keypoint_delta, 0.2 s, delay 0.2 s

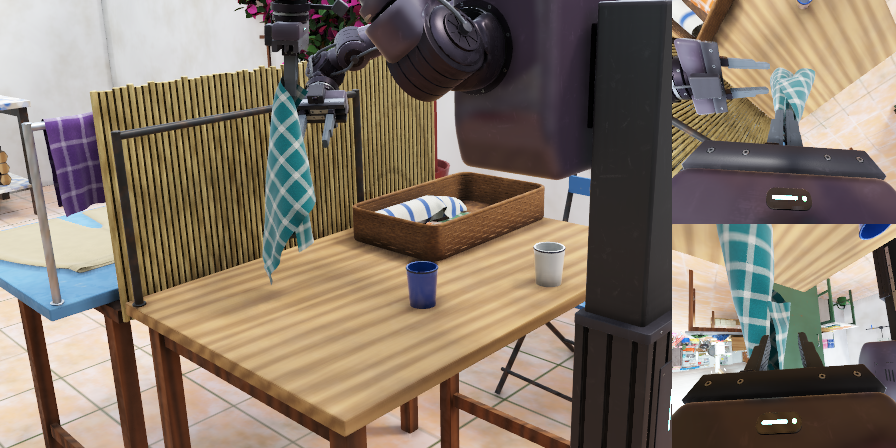R -59 276 1448, -14 53 -84, 99 0 -16, 40. L -90 171 1397, -7 99 7, -13 6 -99, 2. Camera 583, -2 29 96, 100 5 0

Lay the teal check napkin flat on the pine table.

R495511483501501501501501501 L500500500501500505500500496
